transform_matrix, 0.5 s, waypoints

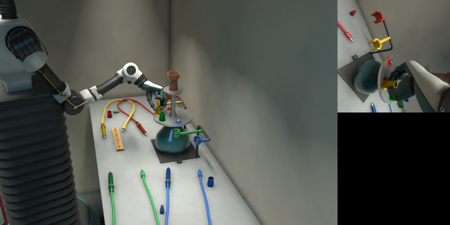R 546 -308 221, -4 -54 -84, 100 -9 1, 16, tips 15 29 124, 24 59 125, 6 62 125, -10 42 57, -21 41 51. Base. Camera -152 -1603 922, 45 77 -44, 87 -50 1
matrix: 0.076 0.996 -0.042 0.546 0.837 -0.087 -0.541 -0.308 -0.542 0.006 -0.840 0.221; gripper: 0.016; thumb: 0.015 0.029 0.124; index: 0.024 0.059 0.125; middle: 0.006 0.062 0.125; ring: -0.010 0.042 0.057; little: -0.021 0.041 0.051
base: 0.000 0.000 0.000

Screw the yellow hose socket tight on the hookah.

matrix: -0.135 0.987 0.087 0.543 0.831 0.161 -0.532 -0.310 -0.539 0.001 -0.842 0.221; gripper: 0.027; thumb: 0.015 0.023 0.123; index: 0.024 0.065 0.125; middle: 0.006 0.067 0.125; ring: -0.009 0.041 0.057; little: -0.021 0.040 0.052
